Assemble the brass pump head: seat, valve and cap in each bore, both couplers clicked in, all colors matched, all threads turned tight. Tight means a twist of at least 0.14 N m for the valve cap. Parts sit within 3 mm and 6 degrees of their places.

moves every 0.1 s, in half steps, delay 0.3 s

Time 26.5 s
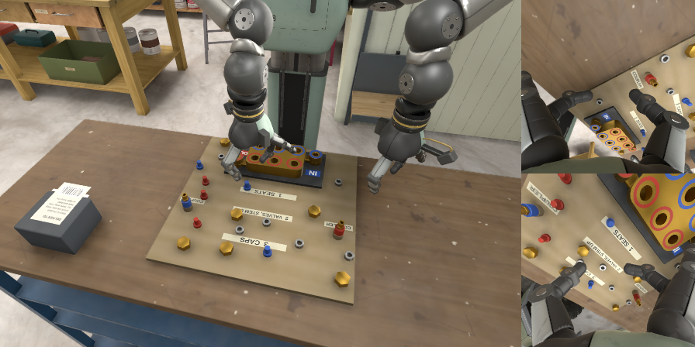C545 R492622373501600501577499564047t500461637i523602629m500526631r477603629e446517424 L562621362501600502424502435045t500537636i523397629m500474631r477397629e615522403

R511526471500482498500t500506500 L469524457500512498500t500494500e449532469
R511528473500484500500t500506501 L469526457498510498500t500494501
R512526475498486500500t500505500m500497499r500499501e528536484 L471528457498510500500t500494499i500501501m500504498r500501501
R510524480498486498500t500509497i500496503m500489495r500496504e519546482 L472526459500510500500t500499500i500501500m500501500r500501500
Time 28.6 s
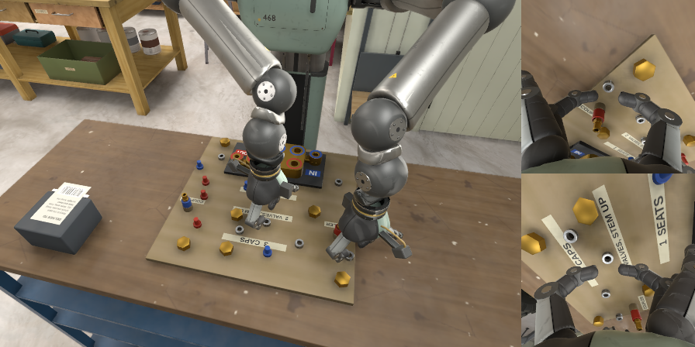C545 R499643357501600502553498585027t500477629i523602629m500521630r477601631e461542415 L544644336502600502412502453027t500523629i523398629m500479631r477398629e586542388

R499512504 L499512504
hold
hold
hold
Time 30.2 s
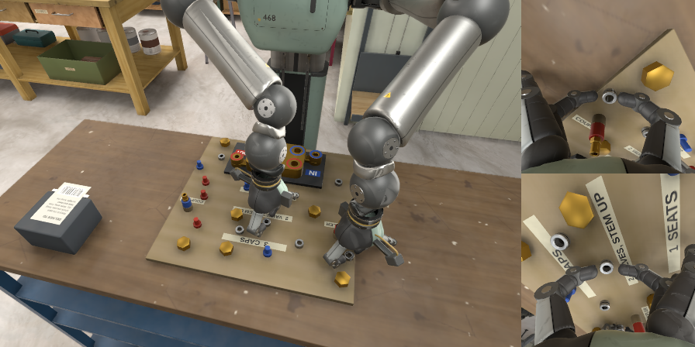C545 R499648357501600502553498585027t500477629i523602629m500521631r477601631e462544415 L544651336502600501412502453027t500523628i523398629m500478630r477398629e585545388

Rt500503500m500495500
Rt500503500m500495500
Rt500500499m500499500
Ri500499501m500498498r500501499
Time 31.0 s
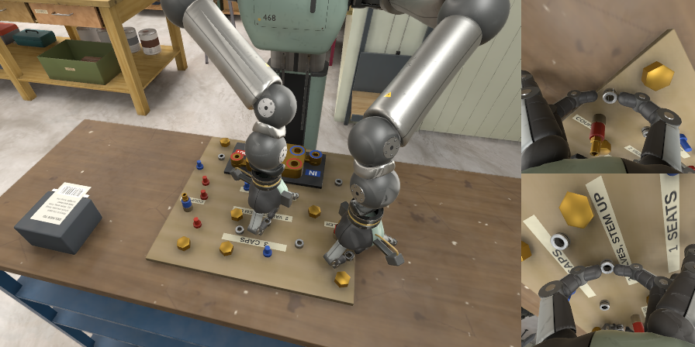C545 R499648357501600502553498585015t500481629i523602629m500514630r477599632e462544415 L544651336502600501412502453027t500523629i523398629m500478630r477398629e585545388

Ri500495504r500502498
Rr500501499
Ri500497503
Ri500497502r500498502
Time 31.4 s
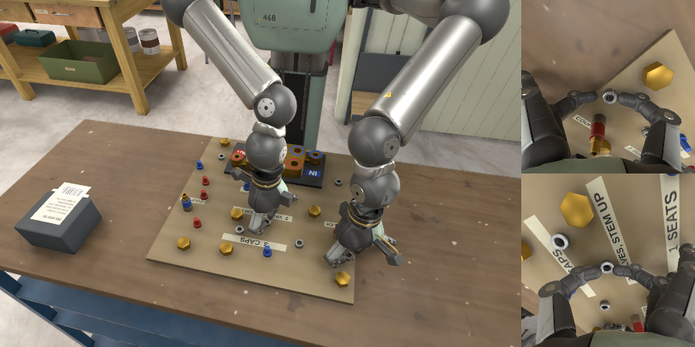C545 R499648357501600502553498585014t500482629i523597634m500514630r477597634e462544415 L544651336502600501412502453027t500523629i523398629m500478630r477398629e585545388

R499496504
R499480504 Lt500502501
R498458509r500501499
R497436527500496500500m500498499
R499426549500490500500
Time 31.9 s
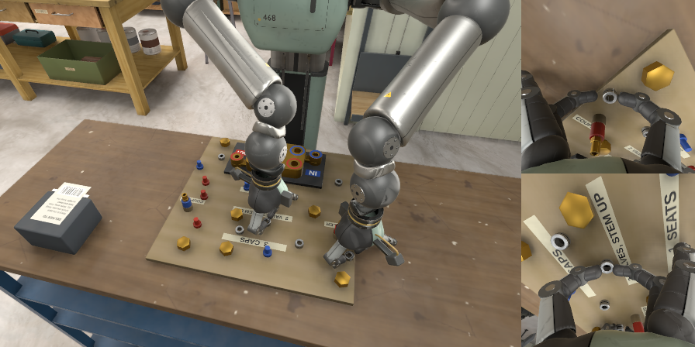C545 R499647357501600502553498585013t500482629i523593637m500513630r477596635e461543415 L544651336502600501412502453027t500523629i523398629m500478630r477398629e585545388

R500434571500484500500t500502499r500499500
R499448588500482500500r500498501
R498464596502480500500m500497499r500497502 Lt500502502
R501476600502478500500r500498502e457468519
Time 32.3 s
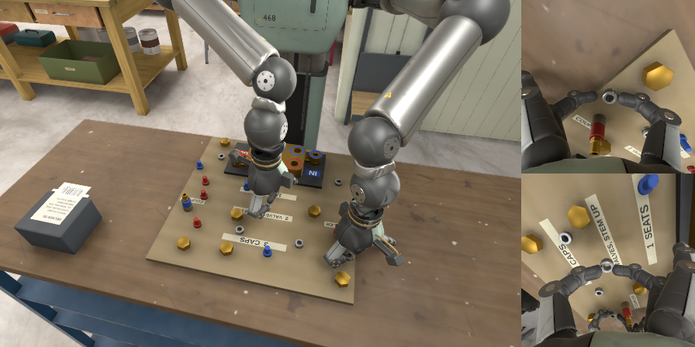C545 R499634365501600501548499588013t500482629i523593637m500513630r477596634e452531418 L544651336502600501412502453027t500523629i523398629m500478630r477398629e585545388

R502486604502478500500e463474517
R503494601502478500500e468482514
R503508589502482500500e479496508
R505520568502486500500r500501499
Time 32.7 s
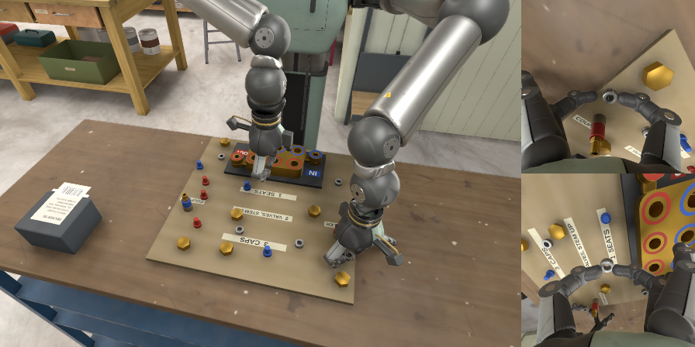C545 R500627385500600501534499594013t500482629i523593637m500513630r477594636e442523422 L544651336502600501412502453028t500523629i523398629m500478630r477398629e585545388

R508528539502492500500
R509528513
R506518501r500499500
hold
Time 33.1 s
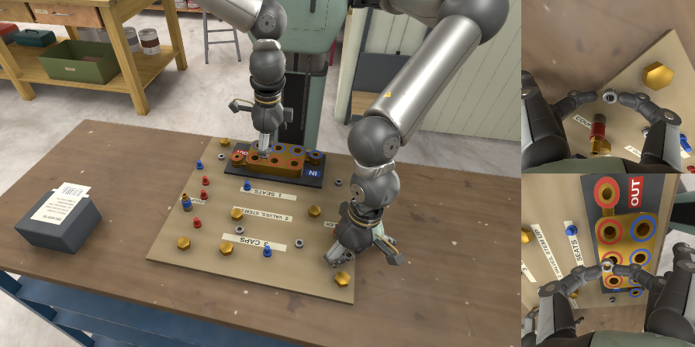C545 R501630402500600502522498598013t500482629i523593637m500513631r477593637e439524423 L544650336502600501412502452028t500523629i523398629m500478630r477398629e585545388

hold
R498498502
hold
hold
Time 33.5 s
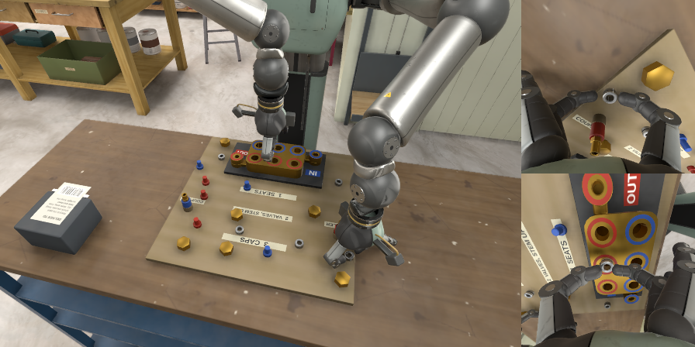C545 R502633403500600502522497598013t500482629i523593637m500513631r477592637e440526422 L544650336502600501412502453028t500523629i523398629m500478630r477398629e585545388

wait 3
R504504497
R509510494
R511512494
R508510498
R508506500
R506504501
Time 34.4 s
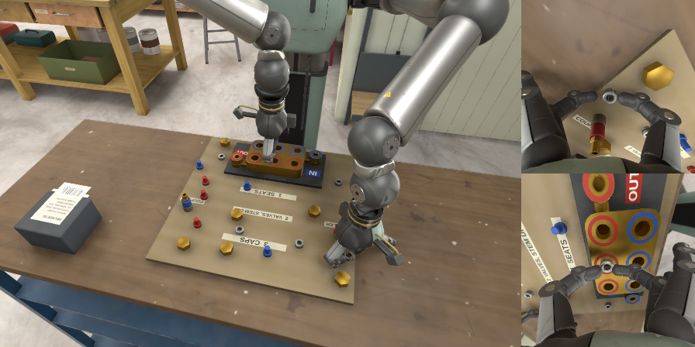C545 R503635401500600502522497598013t500482629i523593637m500513631r477592637e442527421 L544650336502600501412502453028t500523629i523398629m500478630r477398629e585545388

Lt500503501
R494500503
R498500502
R502500502
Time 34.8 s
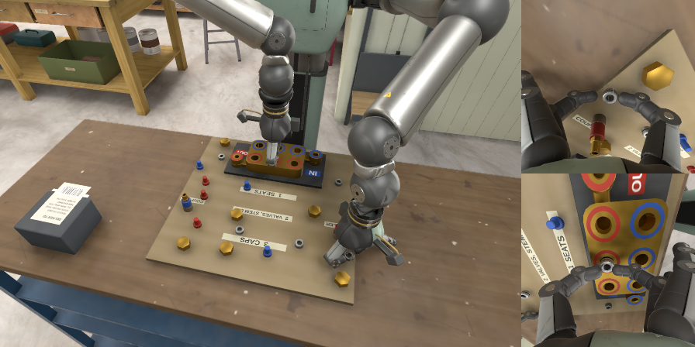C545 R505636401500600503522497598013t500482629i523593637m500513631r477592637e444528420 L544650336502600501412502453028t500523629i523398629m500478630r477398629e585545388

R500500502
R496500503
R498502502 Lt500502501
R502502500
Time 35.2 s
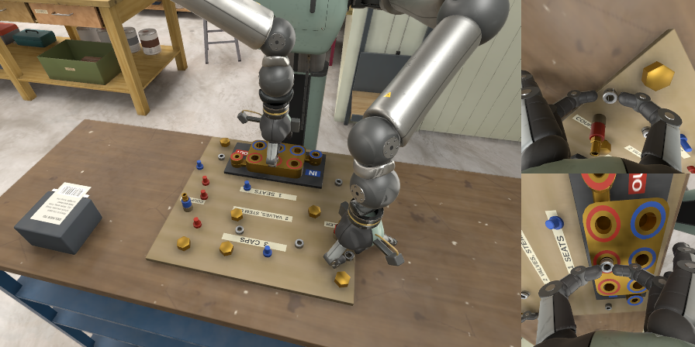C545 R505637401500600502522498598013t500482629i523593637m500513631r477592637e444529420 L544651336502600501412502453028t500524629i523398629m500478630r477398629e585545388

R500502500
R496502503 Lt500501502
R497506505
R498510502
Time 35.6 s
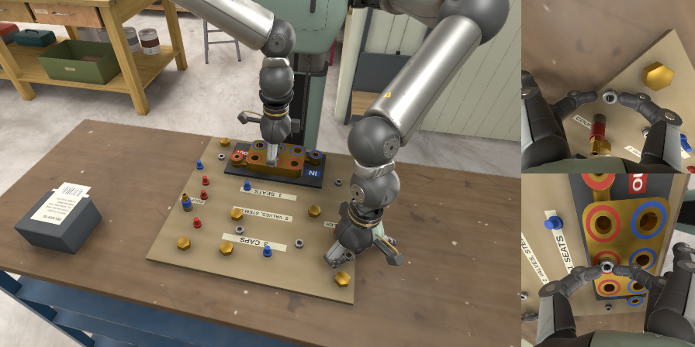C545 R505637401500600502522498598013t500482629i523593637m500513631r477592637e444529420 L544651336502600501412502453028t500524629i523398629m500478630r477398629e585545388

R498508502
hold
hold
hold
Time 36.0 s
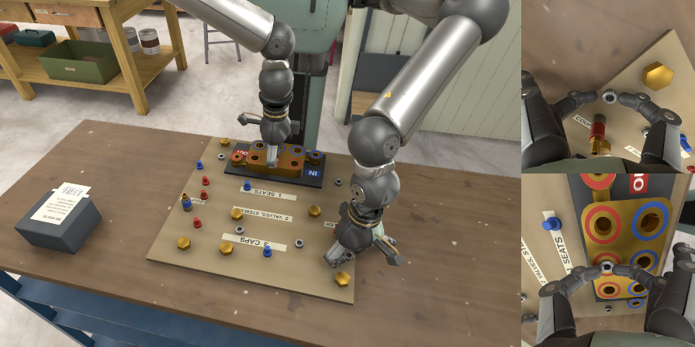C545 R505639401500600503522497598013t500482629i523593637m500513631r477592637e444530419 L544651336502600501412502453028t500523629i523398629m500478630r477398629e585545388

hold
Rt500501500m500498499 L500494502
Rt500499500m500499500 L498486502
Rm500501500
Lt500499499
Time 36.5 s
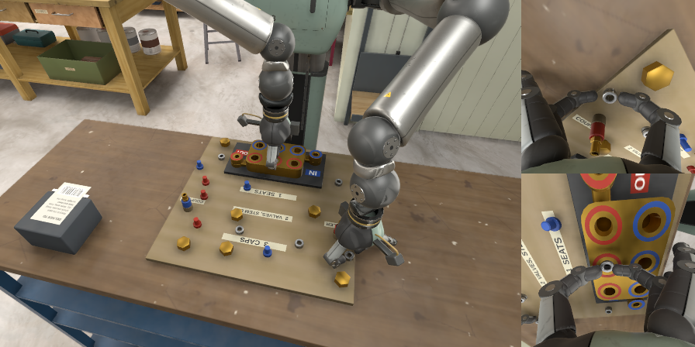C545 R505639401500600502522498598013t500483629i523593637m500513631r477592637e444530419 L544650336502600501412502453028t500524630i523398629m500478630r477398629e585545388

Rt500498500m500502500
Rt500497500m500502500 L500496502t500496499m500503500
Rt500494500m500504500 Lt500494499m500507500
Lt500495499m500505500
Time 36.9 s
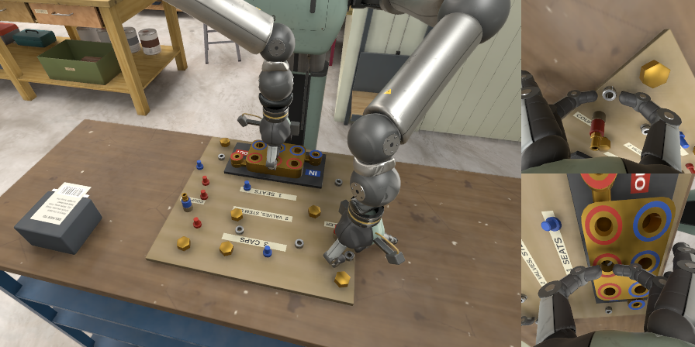C545 R505639401500600502522498598015t500482628i523593637m500515631r477592637e444530419 L544649336502600501412502453028t500524630i523398629m500478630r477398629e585544388

Rt500495501 Lm500505500
Lt500497500m500505500
Rt500497501
Lt500497500
Lt500500499m500502499
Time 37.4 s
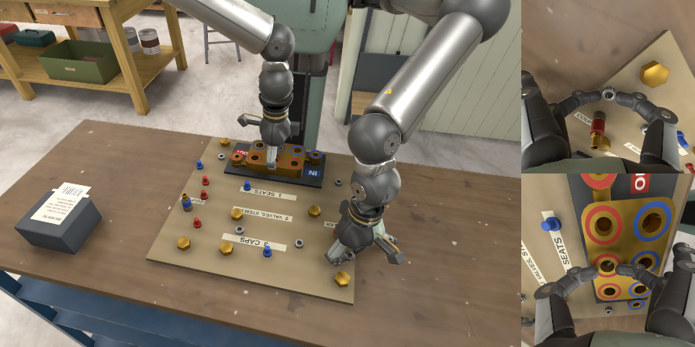C545 R505639401500600502522498598023t500477628i523593637m500518631r477592637e444530419 L544649336502600501412502453017t500519629i523398629m500484630r477398629e585544388

Rt500499501 Li500502502r500502502
Rt500500501 Lt500499499i500504503m500504498r500504503
R498488500t500498501i500504497m500503500r500504497 Li500504503r500504503
R498466498i500507495r500507495 Li500503502m500503499r500503502
R489444486500508500500t500501500i500507495m500503500r500507495 Li500505504r500505504
R473430466500522500500i500506495r500506496e479460518 Li500505504r500505504
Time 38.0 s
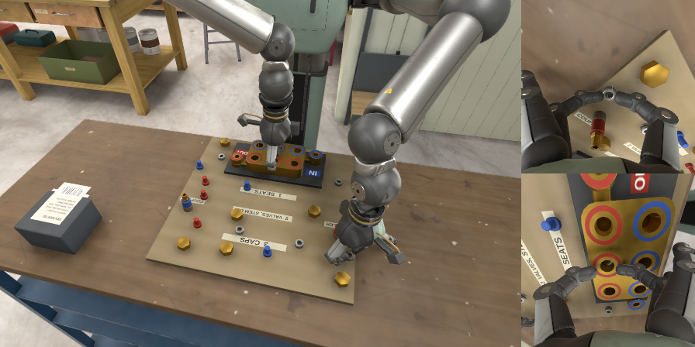C545 R505638401500600502522498598026t500475629i523593636m500519631r477593636e444530420 L544649336502600501412502453014t500518629i523401633m500487630r477401633e585544388

R464432450500532500500i500504497r500504497 Lt500498499
R458448441500536500500
R456464439500538500500t500501500r500501499
R455472437500538500500
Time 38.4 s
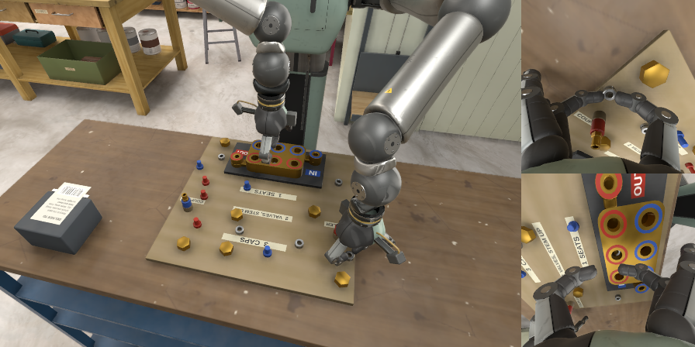C545 R500625394501600502535498594028t500476629i523601630m500521631r477602630e439522423 L544649336502600501412502453014t500518629i523406636m500487630r477406636e585544388

R457480437500538500500r500502498 L498486502
R456486439498538500500 L499464504
R456490439498538502500 L496438511498496500500
R456492441500538502500 L491418528500492500500
